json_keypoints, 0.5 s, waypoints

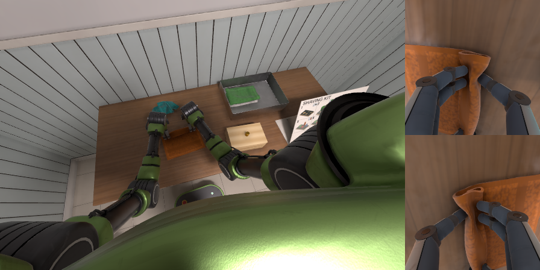R 550 -88 24, -19 0 -98, -98 -2 19, 15, tips 0 -17 145, 12 15 146, -12 16 147. L 547 78 24, -20 0 -98, 98 2 -20, 16, tips 0 17 145, 12 -16 146, -12 -16 147. Base. Camera 93 -19 875, 41 -13 -90, -31 -95 0
{"right": {"points": [573.5, -87.7, 142.1, 567.8, -87.7, 21.0, 533.1, -88.5, 27.7], "thumb": [0.0, -17.0, 145.3], "index": [11.5, 15.2, 146.4], "middle": [-11.5, 15.8, 146.5]}, "left": {"points": [570.5, 78.0, 142.1, 564.8, 78.0, 20.9, 529.3, 77.3, 28.0], "thumb": [0.0, 17.1, 144.8], "index": [11.5, -16.1, 146.2], "middle": [-11.5, -16.4, 146.5]}, "base": [0.0, 0.0, 0.000]}

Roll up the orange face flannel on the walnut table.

{"right": {"points": [477.2, -90.5, 147.0, 541.3, -89.4, 43.9, 507.4, -90.0, 29.4], "index": [11.5, 17.2, 146.4], "middle": [-11.5, 16.1, 146.8]}, "left": {"points": [474.4, 76.5, 146.0, 537.7, 78.7, 42.4, 503.8, 77.9, 28.2], "thumb": [0.0, 16.8, 145.4], "index": [11.5, -16.8, 147.2], "middle": [-11.5, -15.8, 146.5]}, "base": [-0.1, 0.1, 0.000]}
